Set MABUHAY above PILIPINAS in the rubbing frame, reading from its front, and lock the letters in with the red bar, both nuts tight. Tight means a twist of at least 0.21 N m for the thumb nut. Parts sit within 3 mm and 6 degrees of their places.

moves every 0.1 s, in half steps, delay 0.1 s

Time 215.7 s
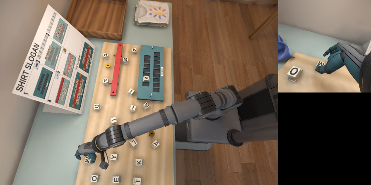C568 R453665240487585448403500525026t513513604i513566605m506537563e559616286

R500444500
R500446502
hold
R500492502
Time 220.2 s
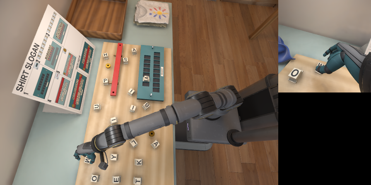C568 R453659240487585448403500525026t513513604i513566605m506537563e560615286

hold
hold
hold
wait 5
R500512502
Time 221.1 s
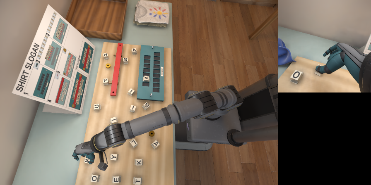C568 R454657240487585448403500525026t513513604i513566605m506537563e560615286

R500528502
R500538502
R500538502
R500524500
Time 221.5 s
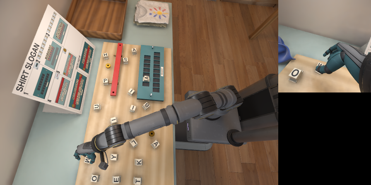C568 R453663240487585448403500525026t513513604i513566605m506537563e559616286

R500512500
hold
hold
hold
R500470502
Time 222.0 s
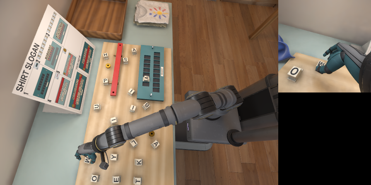C568 R453665240487585448403500525026t513513604i513566605m506537563e559616286

R500446502
R500448502
R500472502
hold
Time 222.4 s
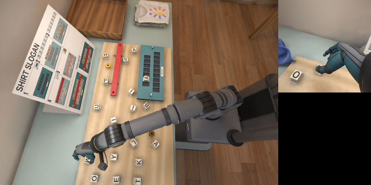C568 R453658240487585448403500525026t513513604i513566605m506537563e560615286

hold
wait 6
R500512502
R500528502
R500538502
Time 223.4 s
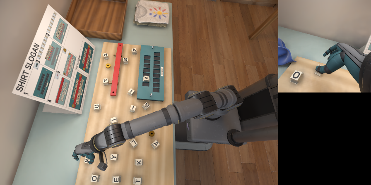C568 R453659240487585448403500525026t513513604i513566605m506537563e560615286

R500538502
R500524502
R500512502
hold
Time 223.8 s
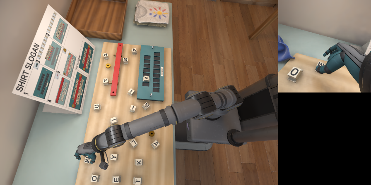C568 R453664240487585448403500525026t513513604i513566605m506537563e559616286

hold
hold
R500470502
R500446502
R500448502
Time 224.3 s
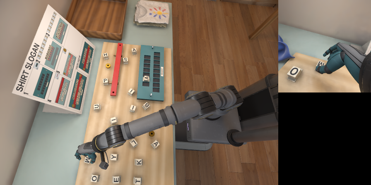C568 R453662240487585448403500525026t513513604i513566605m506537563e560616286

R500472500
hold
hold
hold
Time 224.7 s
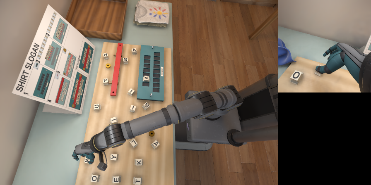C568 R453657240487585448403500525026t513513604i513566605m506537563e560615286

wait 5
R500512502
R500528502
R500538502
R502538502
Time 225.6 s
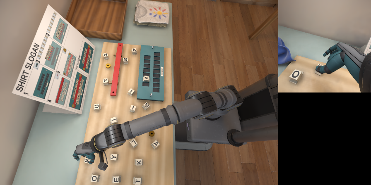C568 R453661240487585448403500525026t513513604i513566605m506537563e559616286

R502524502
R500512502
hold
hold
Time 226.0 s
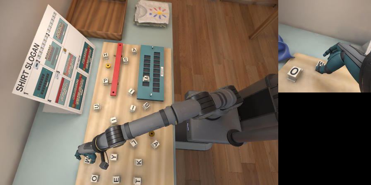C568 R453665240487585448403500525026t513513604i513566605m506537563e559616286

hold
R502470502
R502446502
R500446502
hold
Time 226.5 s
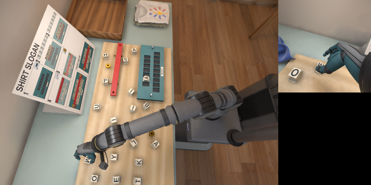C568 R454659240487585448403500525026t513513604i513566605m506537563e560615286

hold
R500498502
hold
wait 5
R500512502
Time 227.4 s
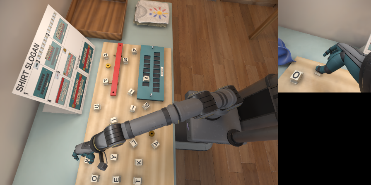C568 R453657240487585448403500525026t513513604i513566605m506537563e560615286

R500528502
R500538502
R500538500
R500524500
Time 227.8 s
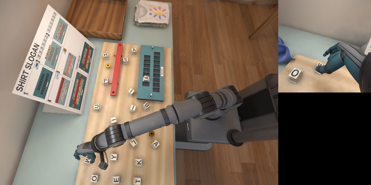C568 R453662240487585448403500525026t513513604i513566605m506537563e560615286

hold
R500502502
hold
R500500502
R500494502
R500470502
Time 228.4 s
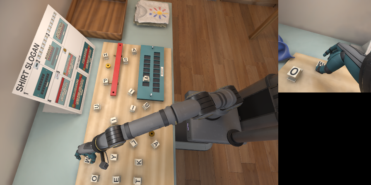C568 R453665240487585448403500525026t513513604i513566605m506537563e559616286

R500446502
R500450502
hold
hold
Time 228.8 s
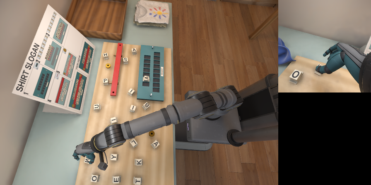C568 R453658240487585448403500525026t513513604i513566605m506537563e560615286

hold
hold
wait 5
R500512502
R500528502
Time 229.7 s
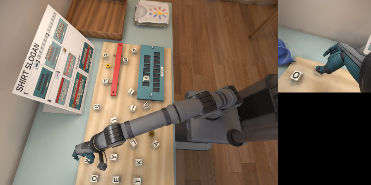C568 R453658240487585448403500525026t513513604i513566605m506537563e560615286

R500538502
R502538502
R502524500
R500512500
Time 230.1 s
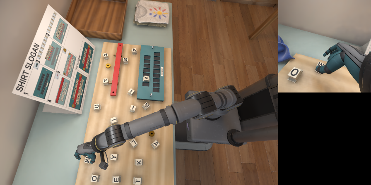C568 R453664240487585448403500525026t513513604i513566605m506537563e559616286

hold
hold
hold
R500470502
R500446502
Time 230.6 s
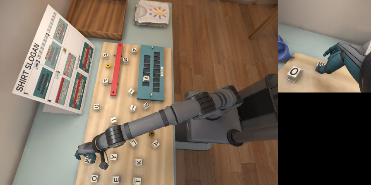C568 R453665240487585448403500525026t513513604i513566605m506537563e559616286

R502446502
hold
R500492502
hold
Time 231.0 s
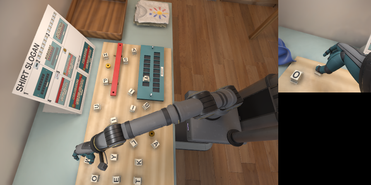C568 R454657240487585448403500525026t513513604i513566605m506537563e560615286

hold
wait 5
R500512502
R500528502
R500538502
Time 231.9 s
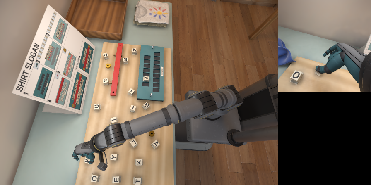C568 R453658240487585448403500525026t513513604i513566605m506537563e560615286

R500538502
R500524502
hold
hold
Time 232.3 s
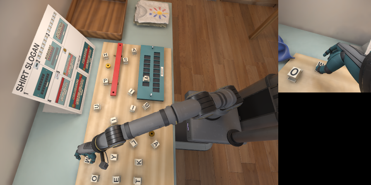C568 R453665240487585448403500525026t513513604i513566605m506537563e559616286

hold
R500472500
R500448500
R500448502
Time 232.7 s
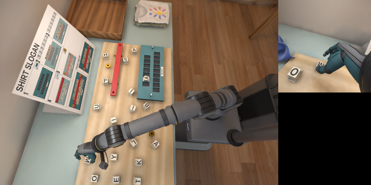C568 R453661240487585448403500525026t513513604i513566605m506537563e559616286

hold
R500492502
hold
hold
hold
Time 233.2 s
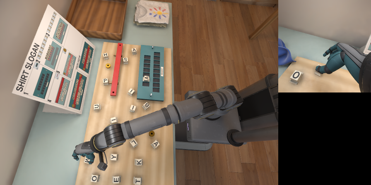C568 R453658240487585448403500525026t513513604i513566605m506537563e560615286

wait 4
R500512502
R500526502
R500538502
R500538502
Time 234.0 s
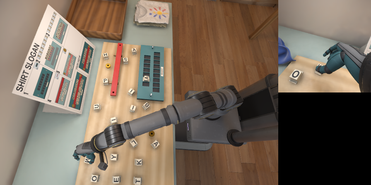C568 R453661240487585448403500525026t513513604i513566605m506537563e560616286

R500526502
hold
hold
hold
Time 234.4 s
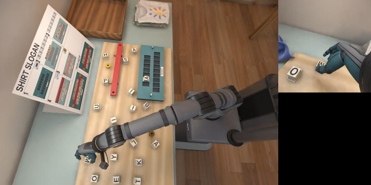C568 R453665240487585448403500525026t513513604i513566605m506537563e559616286

R500470502
R500446502
R500446502
hold
hold
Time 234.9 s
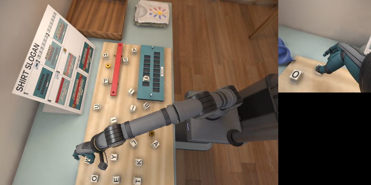C568 R453658240487585448403500525026t513513604i513566605m506537563e560615286

hold
hold
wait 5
R500512502
R500528502
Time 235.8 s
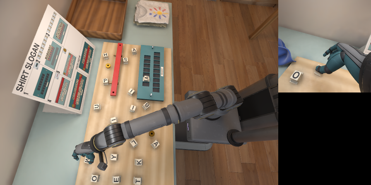C568 R453658240487585448403500525026t513513604i513566605m506537563e560615286

R500538502
R500538500
R500524500
R502512500
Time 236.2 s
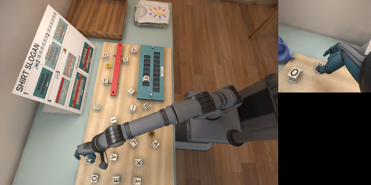C568 R453664240487585448403500525026t513513604i513566605m506537563e559616286

hold
hold
hold
R500470502
R500446502
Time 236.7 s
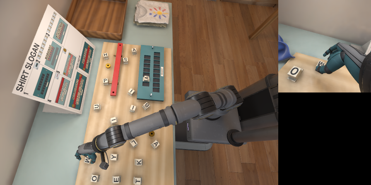C568 R453665240487585448403500525026t513513604i513566605m506537563e559616286

R500446502
hold
hold
hold
